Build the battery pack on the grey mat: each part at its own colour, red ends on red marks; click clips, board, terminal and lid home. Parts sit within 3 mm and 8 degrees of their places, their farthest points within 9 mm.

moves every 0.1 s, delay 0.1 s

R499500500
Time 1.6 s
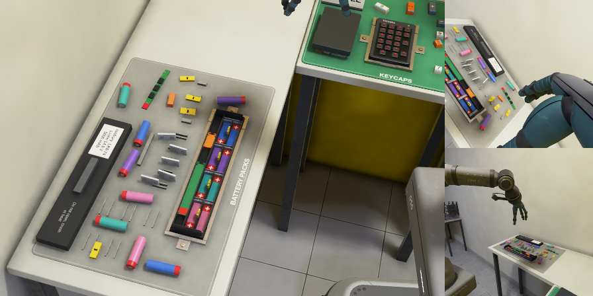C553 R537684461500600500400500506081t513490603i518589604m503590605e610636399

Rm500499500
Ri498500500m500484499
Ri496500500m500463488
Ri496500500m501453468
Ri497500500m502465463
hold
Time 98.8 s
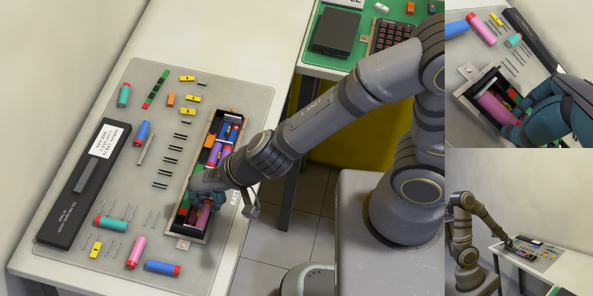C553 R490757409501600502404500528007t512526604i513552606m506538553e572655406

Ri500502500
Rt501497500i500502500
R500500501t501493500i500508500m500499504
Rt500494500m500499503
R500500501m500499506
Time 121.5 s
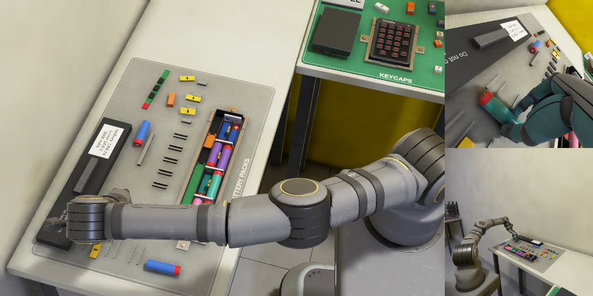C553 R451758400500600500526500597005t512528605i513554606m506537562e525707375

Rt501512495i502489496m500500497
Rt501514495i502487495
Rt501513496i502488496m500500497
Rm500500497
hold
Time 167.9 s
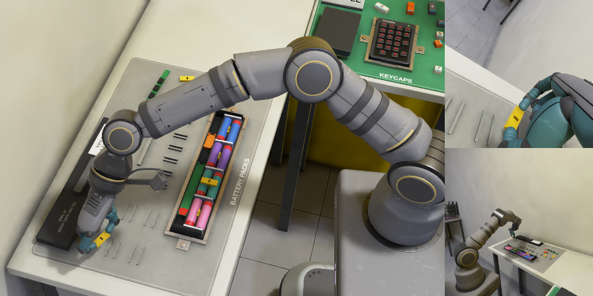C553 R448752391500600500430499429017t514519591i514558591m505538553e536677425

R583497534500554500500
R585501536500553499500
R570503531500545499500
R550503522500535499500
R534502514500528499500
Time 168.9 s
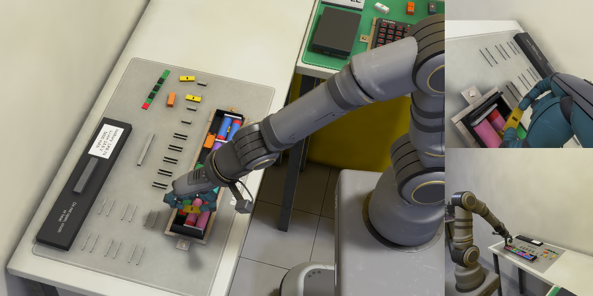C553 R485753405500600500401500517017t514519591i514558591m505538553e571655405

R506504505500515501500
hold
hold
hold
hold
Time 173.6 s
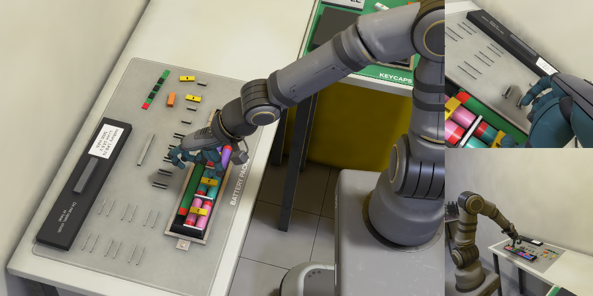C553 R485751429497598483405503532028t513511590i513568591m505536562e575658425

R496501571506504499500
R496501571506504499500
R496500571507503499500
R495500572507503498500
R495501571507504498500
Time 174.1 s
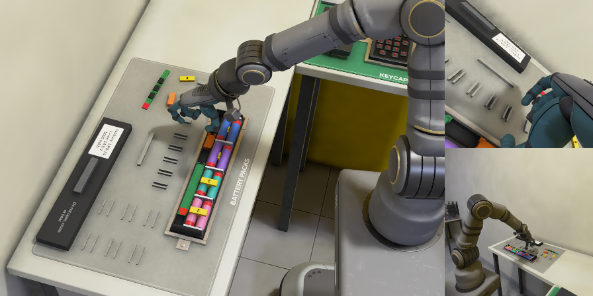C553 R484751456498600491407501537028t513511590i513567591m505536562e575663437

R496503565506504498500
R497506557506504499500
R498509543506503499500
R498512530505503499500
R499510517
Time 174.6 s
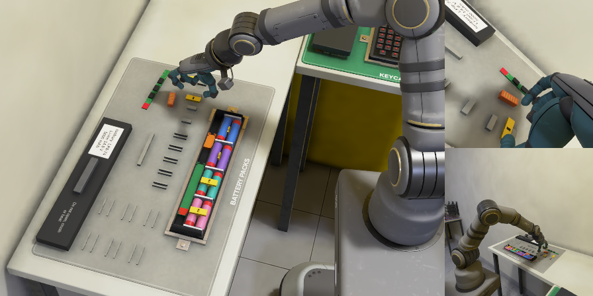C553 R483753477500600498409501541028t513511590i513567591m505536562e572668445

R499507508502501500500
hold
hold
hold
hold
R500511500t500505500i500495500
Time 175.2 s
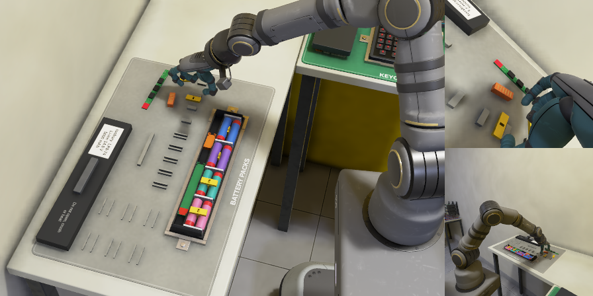C553 R483755479500600500409500542028t513511590i513567591m505536562e571669445

R500522500
R500525500i500495500
R499520500t501502500i501495500
Rt501502500i501495500
R500506500i501495500
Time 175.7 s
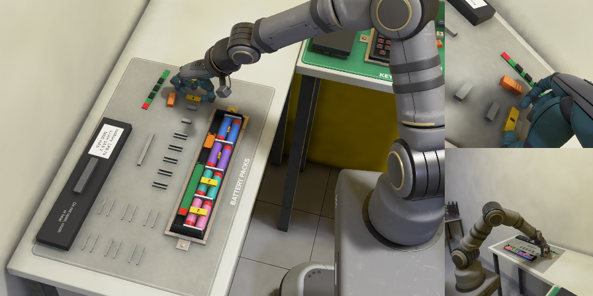C553 R483762480500600500409500542020t514516590i514560592m505536562e567670446

Rt500502500i500495500
Rt500499500i500499500
Rt500503500i500497499m500500499
Rt500504499i501497498m500500498
Rt500505499i501495498m500500497
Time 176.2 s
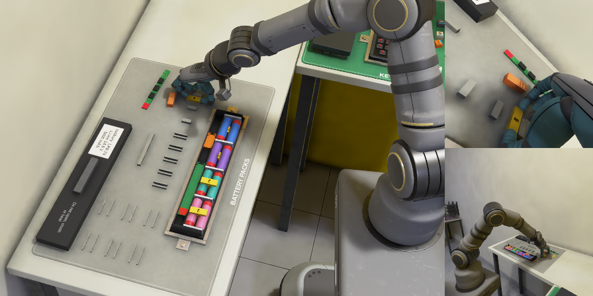C553 R483763479500600500409500542017t514517591i514557592m505536561e567670446

Rt500505499i501494498m500500497
Rt500505499i501493498m500500497
Rt500506498i501492497m500500497
R499500500
R499496500t500507498i501491497m500500497
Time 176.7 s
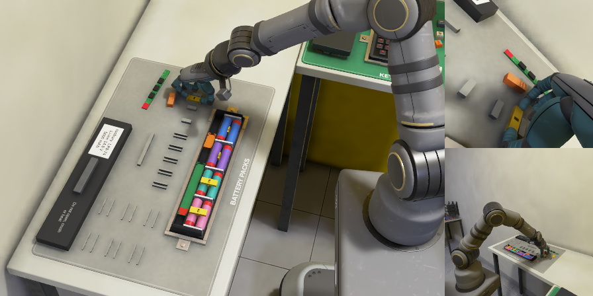C553 R483762479500600500409500542016t514518591i514558592m505536557e567670446

R500491500
R500483499
R501477495m500501498
R505474484500499500500
R510474470
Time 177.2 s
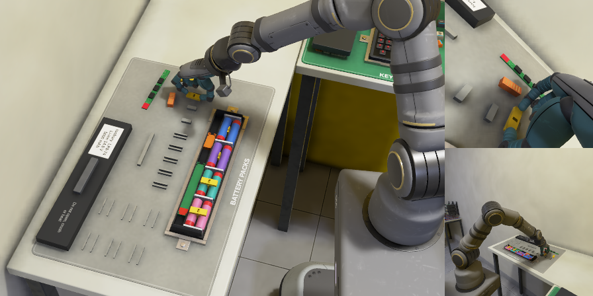C553 R483758479500600500409500542016t514518591i514558592m506537554e570668444

R516481454
R520488441500499500500
R522495433
R523499432499499500500
R521502442
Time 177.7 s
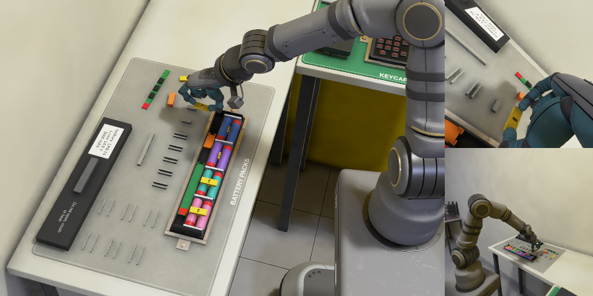C553 R489751459499600500409499540017t514518591i514558592m506537553e575658426

R517504455499499499500
R513504465
R511506471
R509508476
R507509482
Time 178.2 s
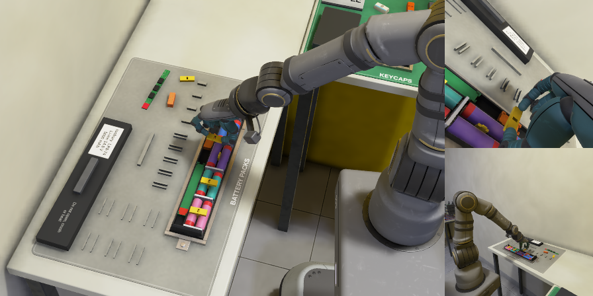C553 R495752443499600500408499540017t514518591i514558592m506537553e576655413

R504506489
hold
R500501498500499500500
hold
hold
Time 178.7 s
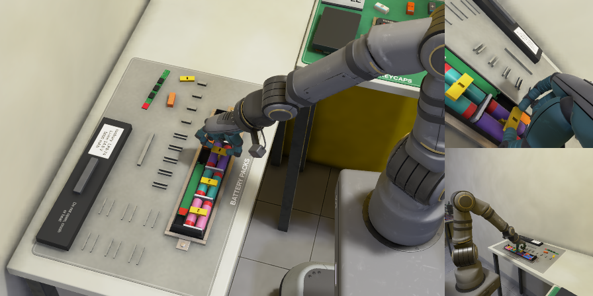C553 R496754439500600500408500539017t514518591i514558592m505537553e576655412

hold
hold
R499500501498498500500t500511495i502488494
R499505501496496500500t500513495i502486494
R499508501495496499500t501514494i503485493
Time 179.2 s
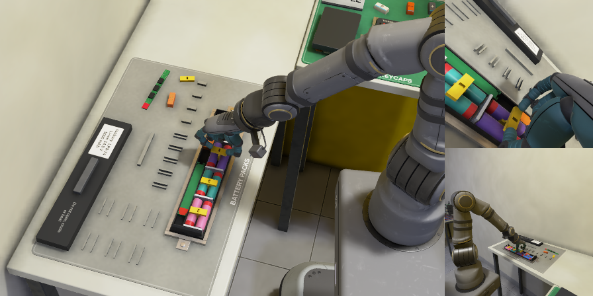C553 R496754439499600499408500538017t514519591i514558592m506537553e577655413

R500510501m500501500
R500509501
R500508500
R500507500
R500506500
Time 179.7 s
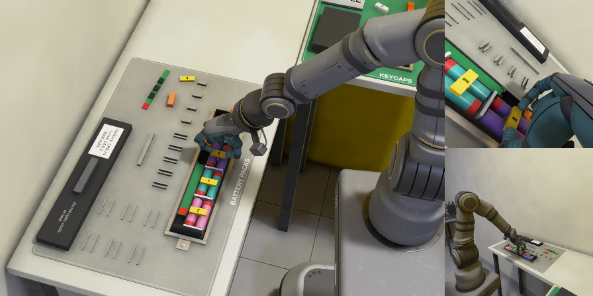C553 R496757439500600495406502535017t514519591i515558592m505538553e575656418

R500506500
hold
hold
hold
hold
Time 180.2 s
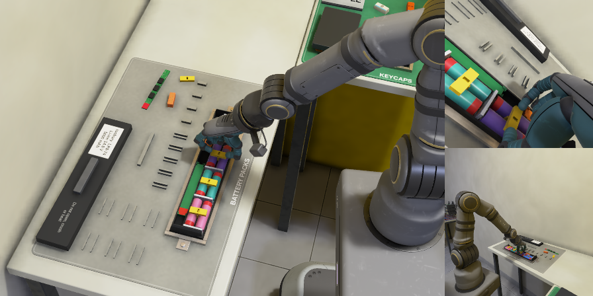C553 R496757439500600495406502535017t514518590i515557591m505538553e574656418

hold
R501502500t500508498i501492497
R501500500t500501500i500499500
R500499500t500499500i500501500
R500497500t500498500i500502500
R499490502t500497500i500502500
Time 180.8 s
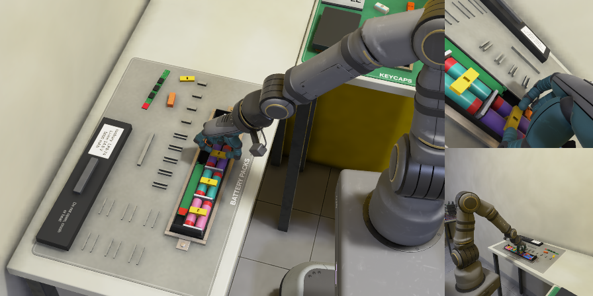C553 R496757439500600495406502535018t514518590i515558591m505538553e575656418

R498483506t500496500i500503500
R494481517501497500500t498493501i499508500m500499504e511501510
R490483529501493501500t498496500m500500505e509505526
R486489543501491501500t499498500i498505500m500500505e505512543
R483495553501489500500i499502500m500500505
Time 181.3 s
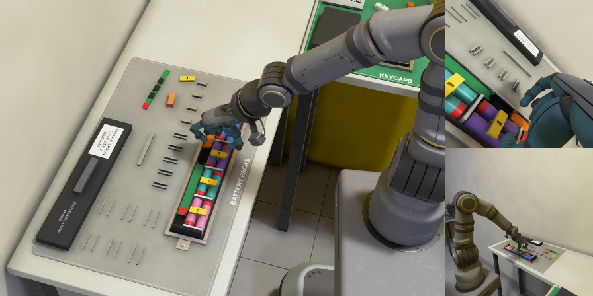C553 R494752444500600496405501532028t513511591i514566591m505538557e579657424

R482500559501489500500m500499504
R481502562502489499500m500499503
R481503563502490500500
R480502563502490500500m500500501
R480502563502490500500
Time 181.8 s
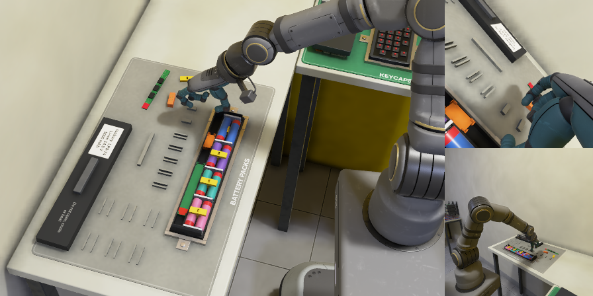C553 R487751467500600497402501518028t513511590i513567591m505537562e579668446

R481502562501489500500
R483504557501489500500
R485507550501490501500
R489511537501491501500
R492513525502493501500
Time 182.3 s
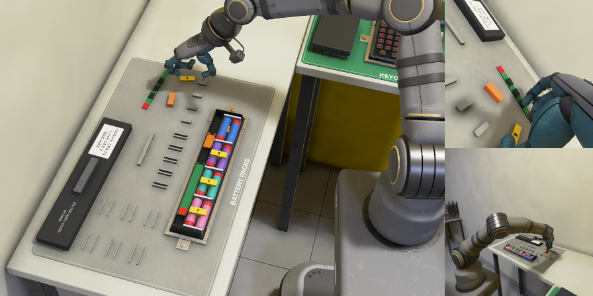C553 R481752489500600498400500503029t513511590i513567591m505537562e574684461

R496511514
R497507507501497500500
R499503502
hold
hold
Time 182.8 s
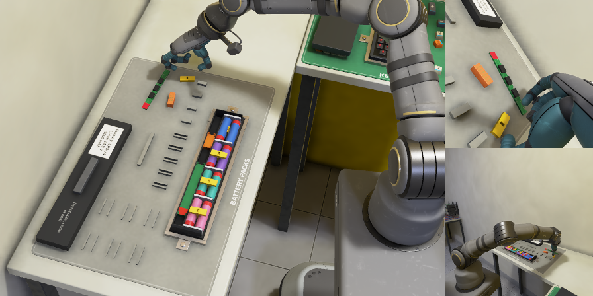C553 R479755494500600500400500498029t513511590i513567591m505537562e573689463

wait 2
R499511500t500502500i500497500
R499521500t501505500i501495500
R499524500
R499519500t501504500i501495500
R499511499i500495500
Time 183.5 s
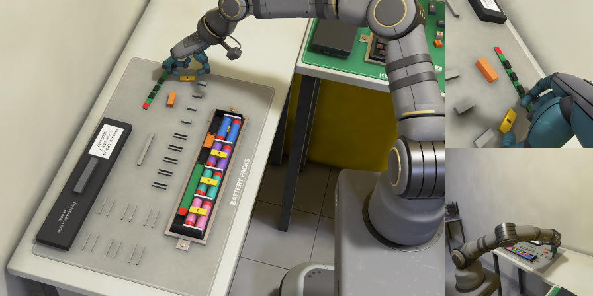C553 R479761494500600500400500498022t514515591i514563591m505537562e572691464

Ri500495500
Rt500501500i500495500
R500501500t500503500i501495500
Rt500501500i500499500
Rt500504499i501497498m500500498
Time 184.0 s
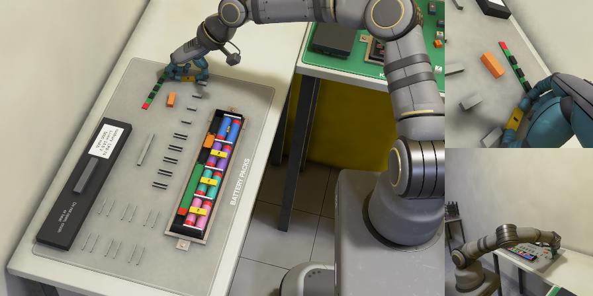C553 R479762494500600500400500498017t514517591i514557592m505537562e572692464

Rt500507498i501494497m500500497
hold
Rt500508498i501491497m500500497
hold
R500500500m500500497
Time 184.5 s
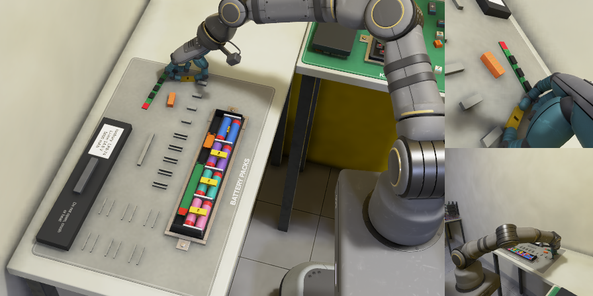C553 R479762494500600500400500498016t514519591i514558591m505537558e572692464

R500496500
R500491500500501500500
R500484499500503501500m500500498
R501479497500505501500
R505475489500507501500
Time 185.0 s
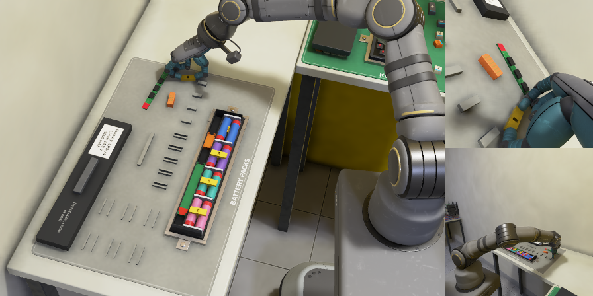C553 R479760494500600500400500499016t514519591i514558592m506537555e572689463

R511475479500508500500m500501498e516469483
R519480467500508500500
R525487457500508500500
R529493450499509500500
R531498446499509500500
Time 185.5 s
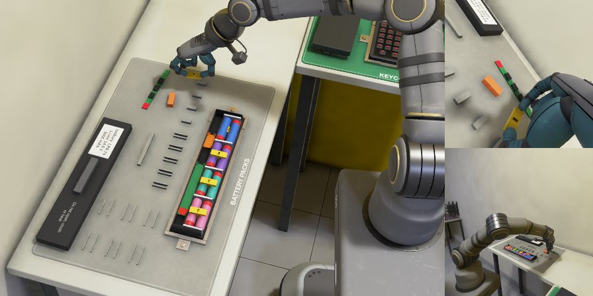C553 R485752484499600500400499509017t514519591i514558592m506538553e580675454

R532500445499509500500
R532501446499508500500
R530503450499508499500
R526505456499508499500
R520508466499508499500
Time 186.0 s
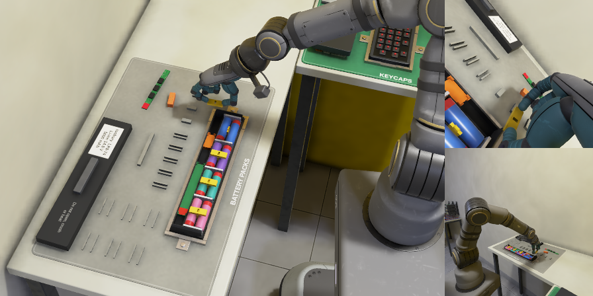C553 R496751463498600500402498521017t514519591i514558592m506538553e585662436

R515510476500506499500
R509508487500504499500
R504505494
hold
hold
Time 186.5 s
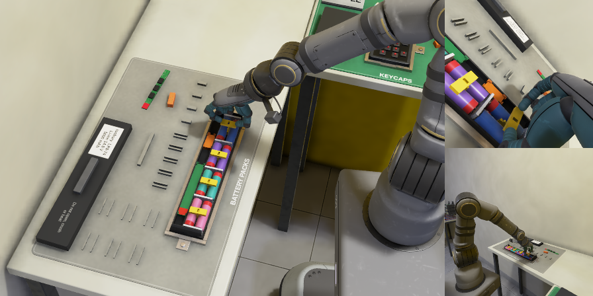C553 R501754455499600500404499527017t514519591i514558592m506538553e584659429

hold
R499503501494502499500t501509496i502490496
R498506501489504498500t501513494i502487494
R498508501488504498500
R499509501t501514494i503485494
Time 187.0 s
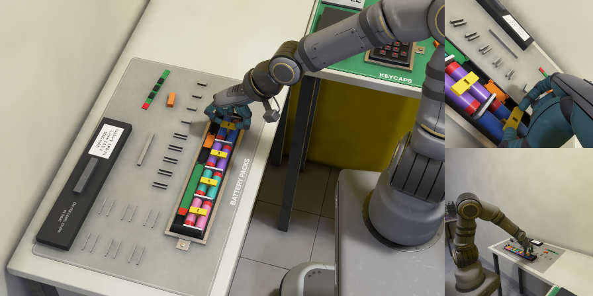C553 R501755455500600492405503530017t514519591i514558592m506538553e585660433

R499508501
R500507500
R499506500
R499507499
hold
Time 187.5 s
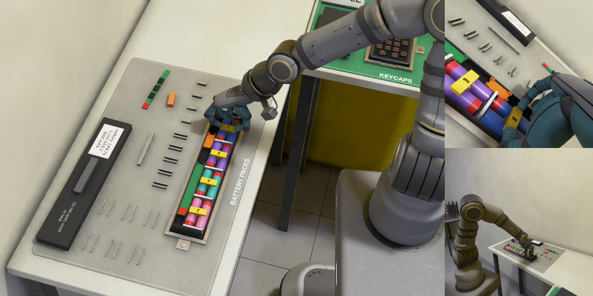C553 R501757456500599488405504531017t515519591i515557592m506538553e584661435

hold
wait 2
R499503499t500511496i501489495
R499500499t500504499i500496499
R499499499t500499500i500501500
R499498499t500498500
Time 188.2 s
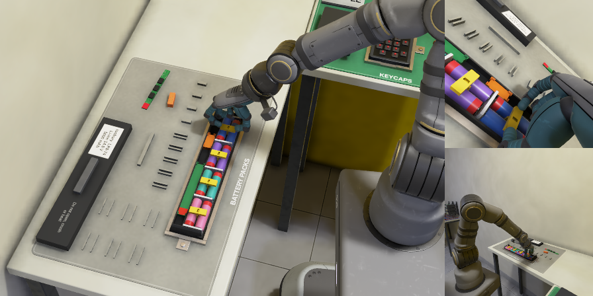C553 R501757455501599488405504531017t514518591i515557592m506538553e584661435

R499493500t500497500i500502500
R500488500t500497500i500503500
R500488501t499495500i499508500m500499503
Rt499497500m500499506
Ri498504500m500499506
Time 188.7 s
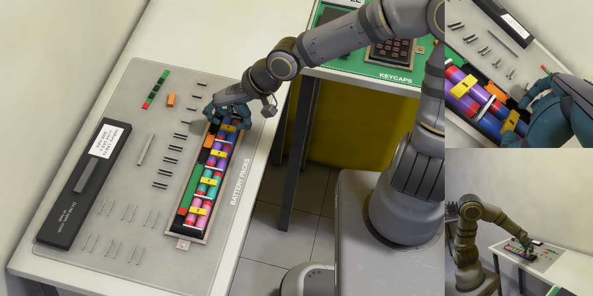C553 R501754455501599489405504531025t514513591i515563592m506537555e586661434

Rm500500505
Rm500500504
hold
R499499500t500503500i500497500
R495496503501500500500t501509500i501495500
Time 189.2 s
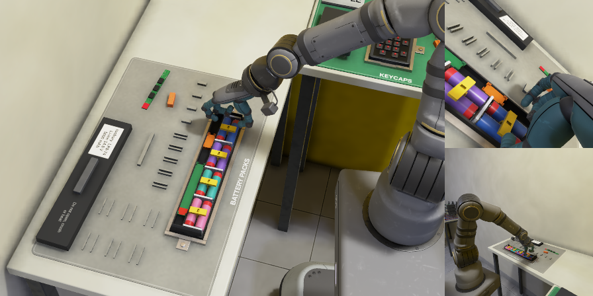C553 R501754455501599488405504531026t513513591i513566592m506537562e586661434

R490493508t501510500i501495500
R481493515502501500500i501495500
R473494523503502500500i500495500
R463496530503502500500t499496499i500497499
R456498536504502500500t500496500i500498500
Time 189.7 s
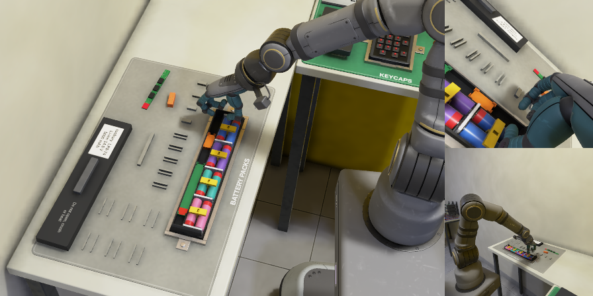C553 R495752460501600490405504532012t514523591i514558592m506537562e580662436

R452499539504502500500t500501500
R450501541504502500500t501503499i501495499m500500499
R449501541504502500500t500501500i500499500m500500501
R450502541504503501500t500502499i500497499m499500500
R454503538504503501500t500501500i500502500m500500501e465531520
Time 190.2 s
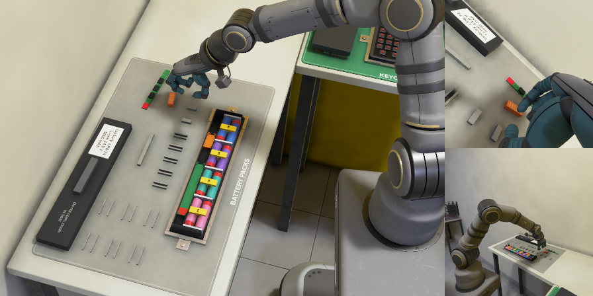C553 R477751475501600494406502534011t514522590i515555591m505537562e566670446

R460505533504502501500
R470509525504502500500
R479511517
R488509510
R494506505
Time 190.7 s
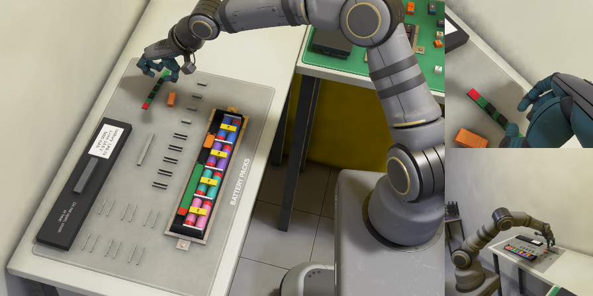C553 R464754486500600499407501537011t514523590i515556591m506537563e556680450

hold
R499501500501500501500
hold
hold
hold
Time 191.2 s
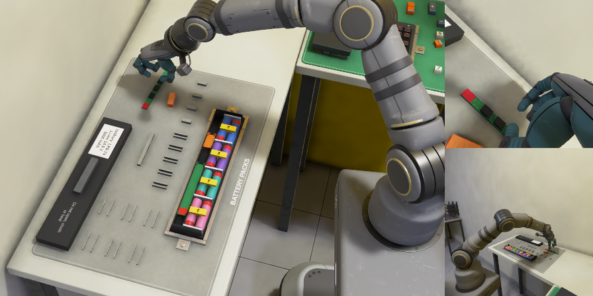C553 R463755487500600500407500537011t514523590i515556591m506537563e555680451

R499511500
R499521500
R498525500
R499519501
R499511500
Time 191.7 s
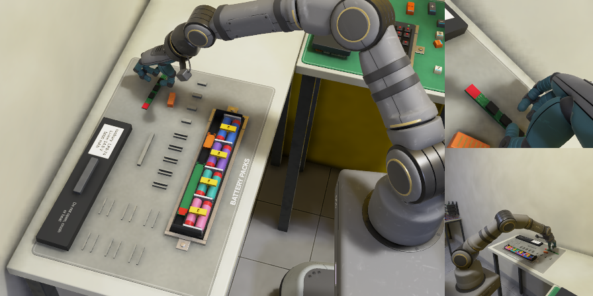C553 R463760487500600500407500537011t514523590i515556591m506537563e554682451

R500505500
R500502500
hold
hold
hold
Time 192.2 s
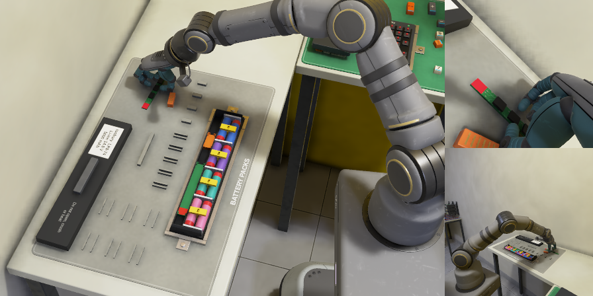C553 R463762487500600500407500537011t514523590i515556591m506537563e553683452

R501500500t500505500i500496500
R501500499
Ri500496500
Ri500495500
hold
R500499500t500501500i500495500
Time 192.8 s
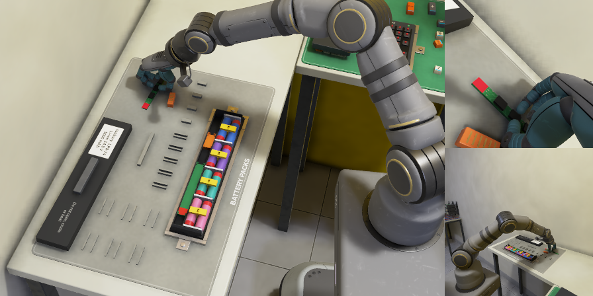C553 R463762487500600500407500537003t514528590i515550591m506537563e553682452

Rt500501500i500495500
Rt500498500i500499500
Rt501501498i501498498m500500499
Rt501504497i501496497m500500497
R500500500t501504498i501497498m500500498
